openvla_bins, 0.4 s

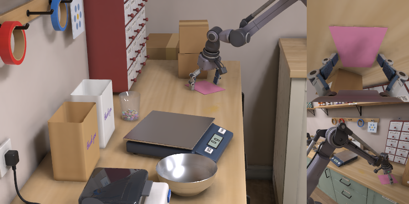R 199 -62 2034, -12 79 60, -87 21 -45, 106. Camera 675, -3 -93 -36

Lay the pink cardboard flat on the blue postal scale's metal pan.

128 128 128 128 129 129 233
